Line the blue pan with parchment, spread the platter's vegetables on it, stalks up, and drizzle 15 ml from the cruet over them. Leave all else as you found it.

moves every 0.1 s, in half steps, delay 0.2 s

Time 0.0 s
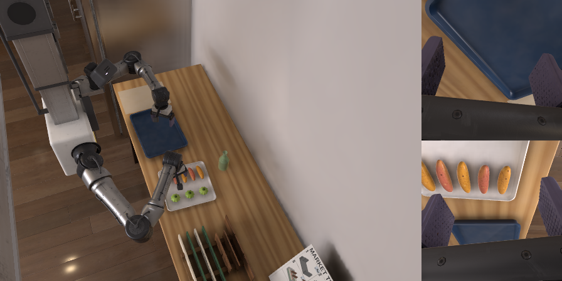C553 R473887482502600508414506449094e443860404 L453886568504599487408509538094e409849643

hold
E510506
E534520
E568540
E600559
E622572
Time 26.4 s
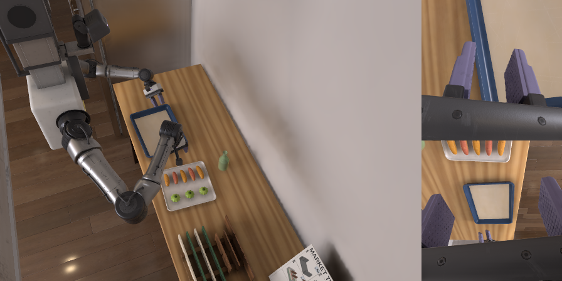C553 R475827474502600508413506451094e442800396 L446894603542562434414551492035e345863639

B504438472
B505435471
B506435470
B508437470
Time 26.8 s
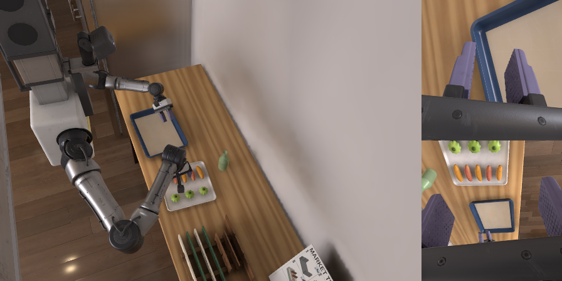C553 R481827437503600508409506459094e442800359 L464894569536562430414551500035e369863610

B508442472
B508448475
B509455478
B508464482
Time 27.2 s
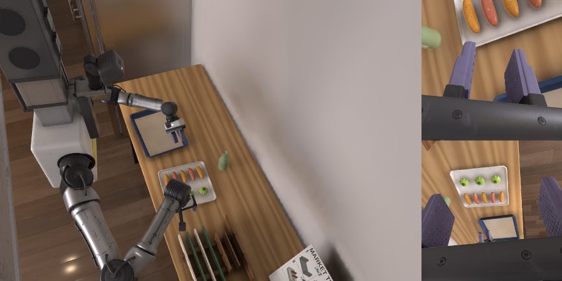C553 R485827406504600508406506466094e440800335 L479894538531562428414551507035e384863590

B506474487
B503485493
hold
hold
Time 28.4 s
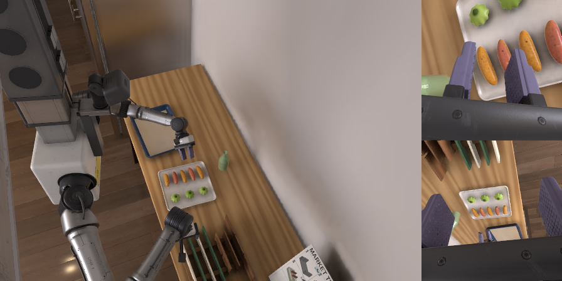C553 R487827383504600507404506472094e439800315 L489894515527562426415551512035e398863573

L508524499493474525500
L508526499493472525500
L508526501491472525500
L508524501490472527500
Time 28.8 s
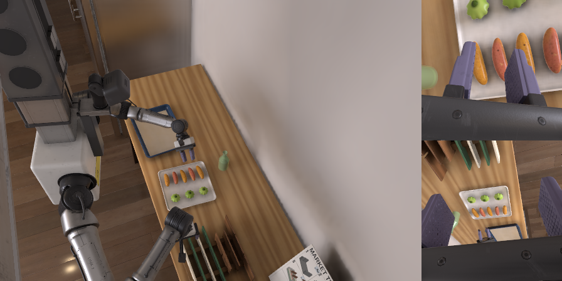C553 R487827383504600507404506472094e439800315 L490898515529562427407537495035e398865571

L510522499492474527500
L512520500493474525500
L516522502493474525500
L528528500493478521500
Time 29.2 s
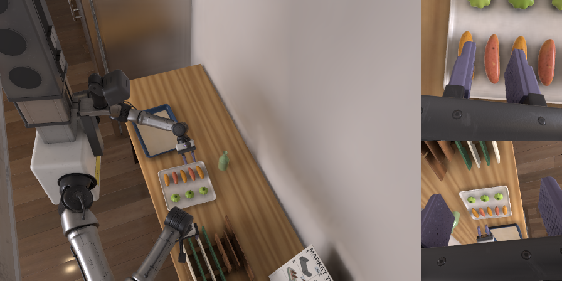C553 R487827383504600507404506472094e439800315 L492903515531564429405517474035e399867568

L542536500496484514500
L551532499497492506500
L547524498
L530512500
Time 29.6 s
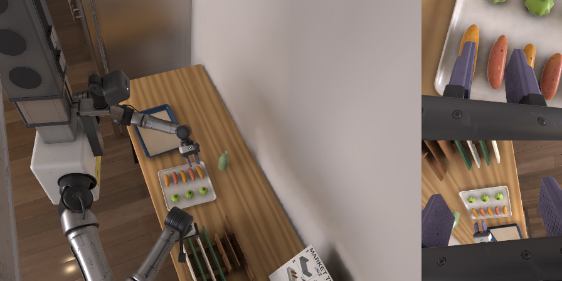C553 R487827383504600507404506472094e439800315 L498909515532565431409501458035e404869563

hold
hold
hold
hold
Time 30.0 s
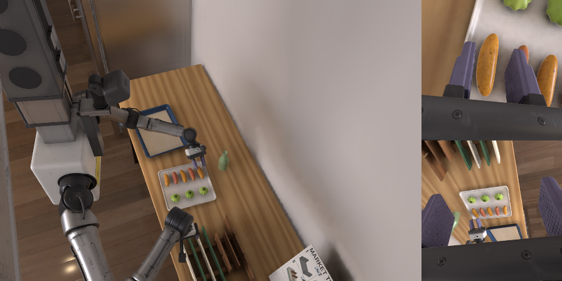C553 R487827383504600507404506472094e439800315 L505913515533565431410500457035e410869559

hold
L503522492
L508544485500502500493
L509550479
L508542483502502500500
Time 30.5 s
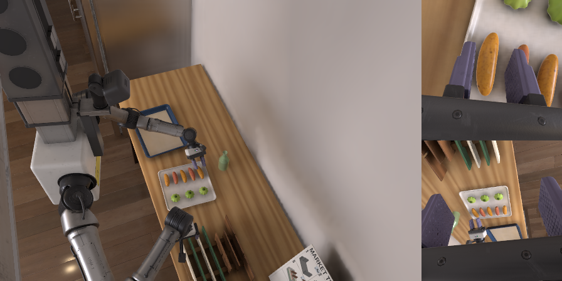C553 R487827383504600507404506472094e439800315 L505914515533565431410500457035e410869558

L503526490
hold
hold
L500500500500500502472
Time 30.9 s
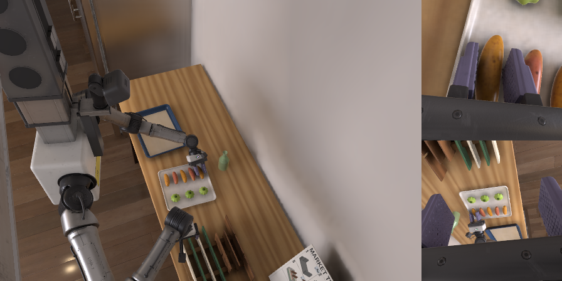C553 R487827383504600507404506472094e439800315 L507923511532565431409500459028e414871552

L500500500
hold
hold
hold
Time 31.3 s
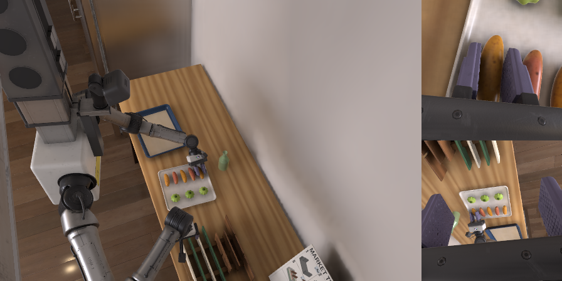C553 R487827383504600507404506472094e439800315 L507923511531565431409500459025e414871552

hold
hold
hold
L500500502
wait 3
L500474500
L497446504
L489436521500496500500
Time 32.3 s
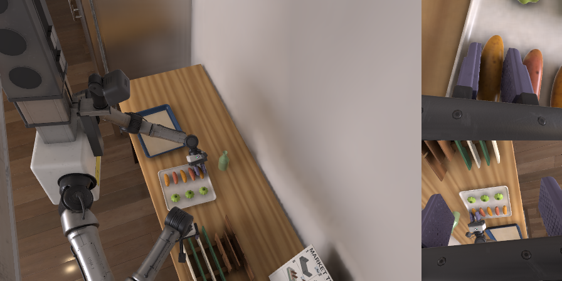C553 R487827383504600507404506472094e439800315 L507923511531565431409500459025e414871552

L476444541500490500500
L463464562498480500500
L455486577498472500500
L450498586500468500500
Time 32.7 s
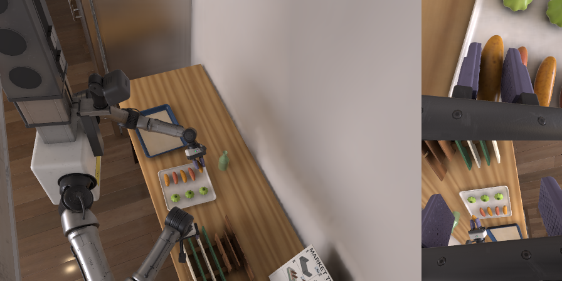C553 R487827383504600507404506472094e439800315 L503910517535566433411500454025e405869562

L447500590500468498500e415484549
L447500592500468498500
L447500594500468500500
L445500593500470500500
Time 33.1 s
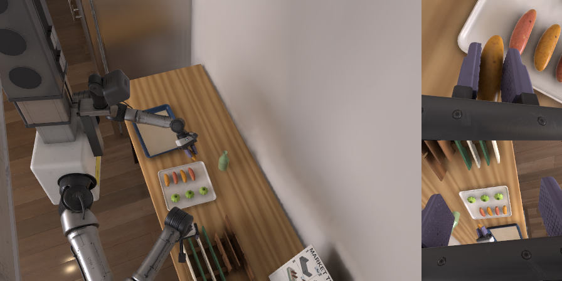C553 R487827382504600507404506472094e439800315 L494909533548565442423500436025e391867570

L445500593500470500500
L445500593500468500500
L447500594500468500500
L447500592500468500500
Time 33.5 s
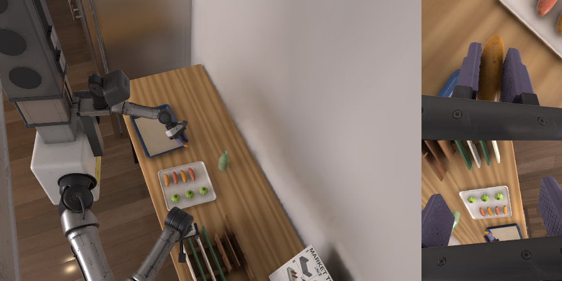C553 R487827383504600507404506472094e439800315 L482909554560565454440500420025e374861577

L445500593500468500500
L443502593500468500500
L445502593500470500500
L445500595500470500500
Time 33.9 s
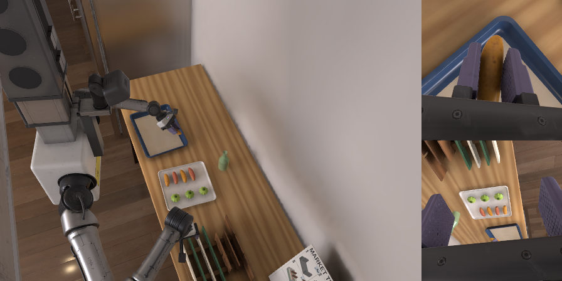C553 R487827383504600507404506472094e439800315 L470909574570565470460500408025e359855581

L445500595502468500500
L443500593502468500500e460478499
L446502587500468500500e468482498
L458508571500472500500
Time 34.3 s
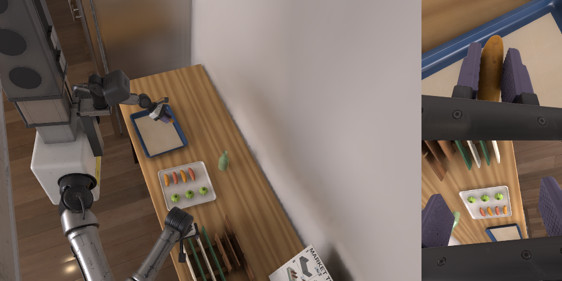C553 R487827383504600507404506472094e439800315 L457909595575565487483500401025e349851581

L471520551500480500500
L482536532500490500500
L487550520
L495554509
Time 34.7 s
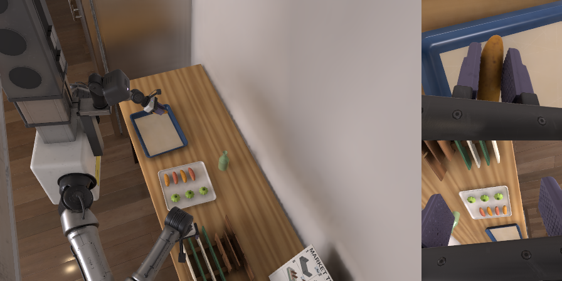C553 R487827383504600507404506472094e439800315 L448911610576565502502500400025e344849580

L498548502
L500530500
hold
hold
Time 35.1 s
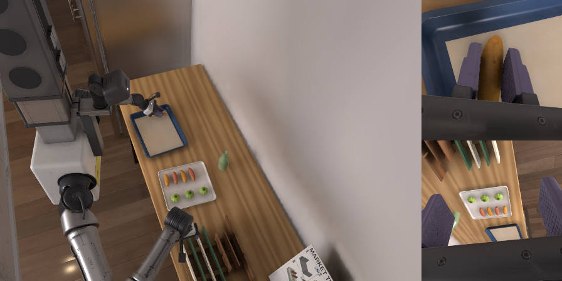C553 R487827383504600507404506472094e439800315 L446922613576565503504500400025e347856575

hold
L500500500500500500514
hold
hold
hold
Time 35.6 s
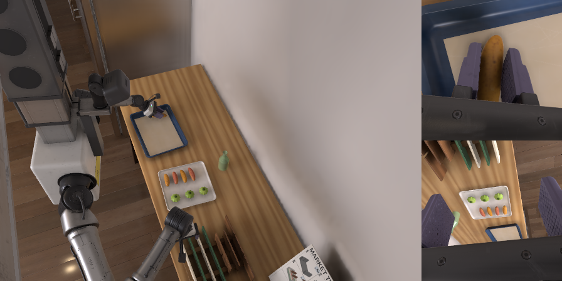C553 R487827383504600507404506472094e439800315 L446923613576565503504500400025e348856575

hold
hold
L500494500
L500472500
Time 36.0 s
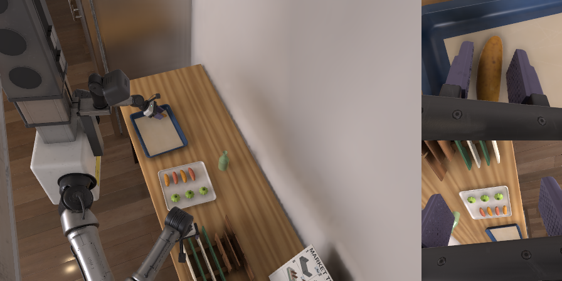C553 R487827383504600507404506472094e439800315 L446923613576565503504500400039e348856575

L503446496
L509434479500504500500
L520440458500512500500
L533462438500522498500e501480520
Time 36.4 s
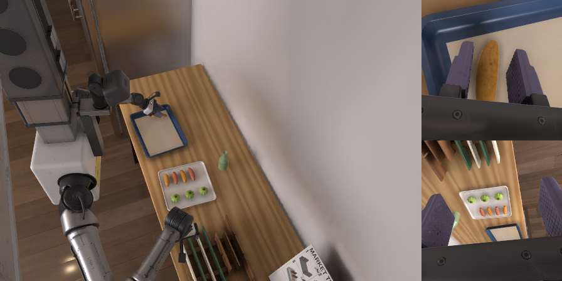C553 R487827383504600507404506472094e439800315 L446917613576565503504500400039e345852577

L539486423498532498500
L545498409498538498500
L548498402498540498500
L548500400498538498500
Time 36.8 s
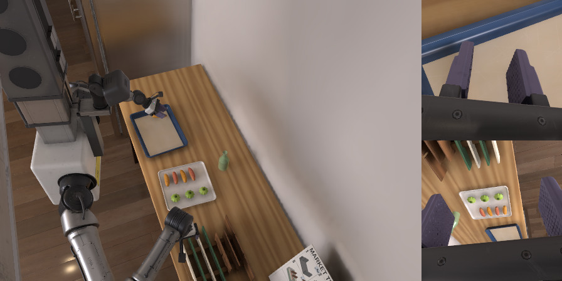C553 R487827383504600507404506472094e439800315 L452908601576565492489500401039e345848582

L548500400498538498500
L546500401498538498500
L546500401496538497500
L546500401496538499500
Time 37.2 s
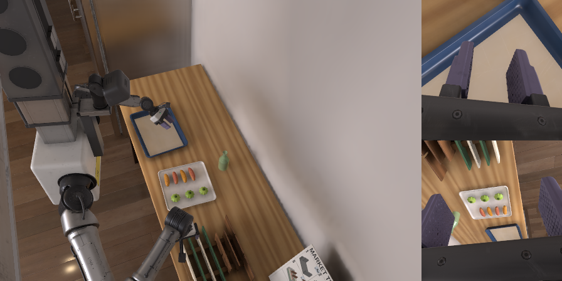C553 R487827383504600507404506472094e439800315 L463908579571563470461500408039e354852582

L546498401498540498500
L546498403498538498500
L546500403498538498500
L546500401498538498500
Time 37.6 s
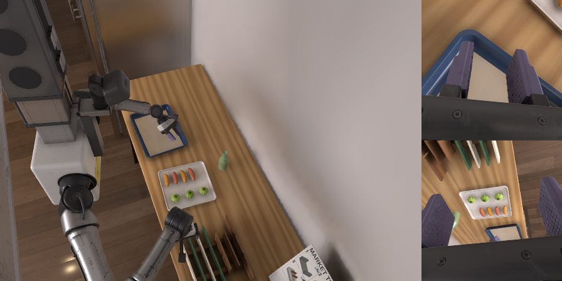C553 R487827383504600507404506472094e439800315 L473908558560562449436499423039e366858580

L545500405498538498500
L538500414498538500500
L533502424500536500500
L537508424500524498500
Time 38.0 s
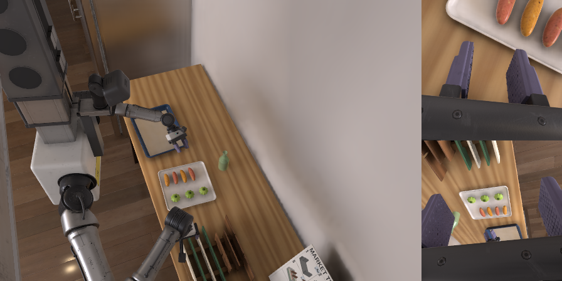C553 R487827383504600507404506472094e439800315 L483908536545560433417500444039e382865574

L539516423498510498500
L534520432
L525518449500500500500
L513512476
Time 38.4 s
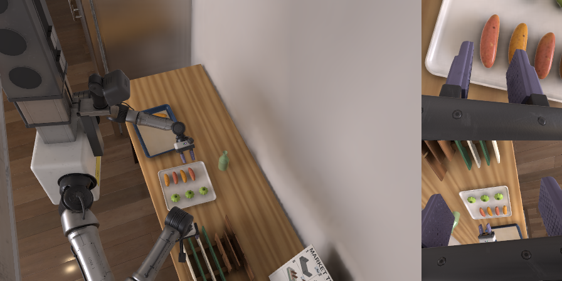C553 R487827383504600507404506472094e439800315 L491910520532559426408500460039e396869566

L505504493
hold
hold
L503520492500502500500
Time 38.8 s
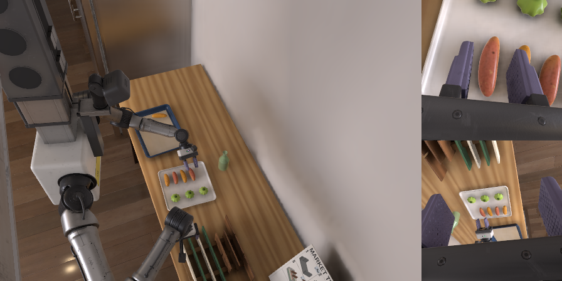C553 R487827383504600507404506472094e439800315 L494913513532559426408500461039e400871561

L506542483500506500489
L507548479500506502500
L504542482500504502500
L503524490500502500500
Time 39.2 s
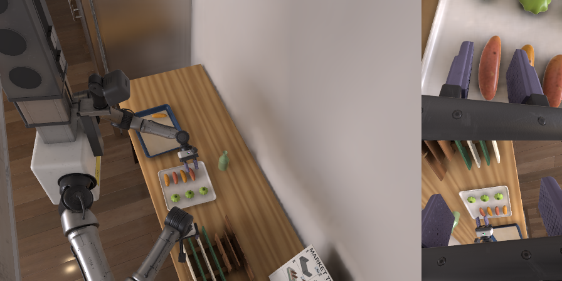C553 R487827383504600507404506472094e439800315 L495917511530559425407500462039e402872558

hold
L500500500
L500500500500500500472
hold
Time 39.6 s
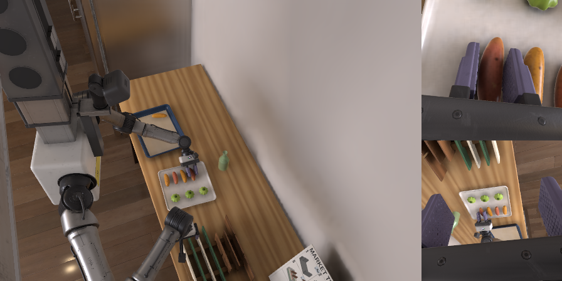C553 R487827383504600507404506472094e439800315 L496923508529559425407500464028e405873555

L500500500
hold
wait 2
L500472502
L497446504
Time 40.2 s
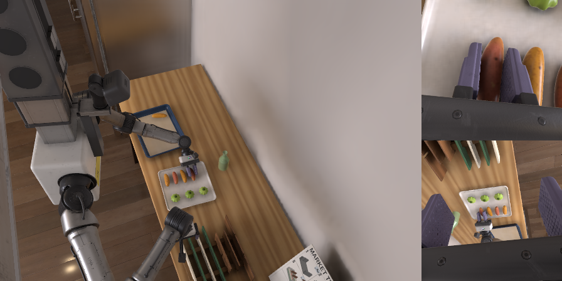C553 R487827383504600507404506472094e439800315 L496923508529559425407500464024e405873555

L491436523502496500500
L480444540500488500500
L472464559498478500500
L466488572498468500500
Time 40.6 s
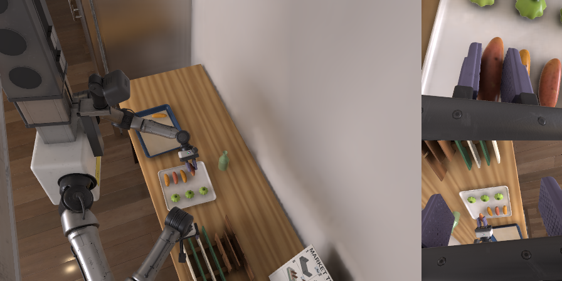C553 R487827383504600507404506472094e439800315 L494911513532560426408500460024e400871562

L460498583500464500500
L457500591500464500500e418478539
L457500595500462500500e420474537
L457500595500462500500
